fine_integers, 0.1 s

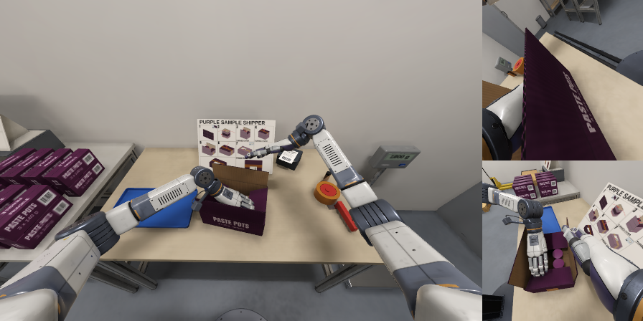R 556 -99 244, -55 30 -78, 56 82 -8, 29, tips 56 104 75, 26 143 97, 4 154 102, -18 145 97, -39 121 88. L 470 39 69, 0 0 -100, 21 98 -1, 96, tips 15 36 106, 21 -130 107, 4 -129 109, -13 -131 104, -31 -125 83. Base. Head 0 43. Camera 132 0 689, 73 0 -68, 0 -100 0
55643,-9871,24394,-7671,-23558,-1553,2949,5554,10377,7474,2629,14293,9688,414,15360,10165,-1804,14497,9728,-3948,12060,8821,47024,3852,6867,-3390,-31188,81,9600,1504,3618,10626,2063,-12999,10699,374,-12949,10880,-1272,-13097,10439,-3107,-12467,8327,0,0,0,-3,7489

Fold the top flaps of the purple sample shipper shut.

58203,-8313,20692,-8000,-22450,-1237,2954,5583,10402,7500,2626,14263,9733,434,15353,10099,-1811,14489,9737,-3953,12274,8505,46981,3935,6513,-3350,-31133,59,9600,1564,3493,10785,2061,-13002,10695,376,-12972,10923,-1255,-13070,10483,-3105,-12470,8322,2,5,2,16,7489
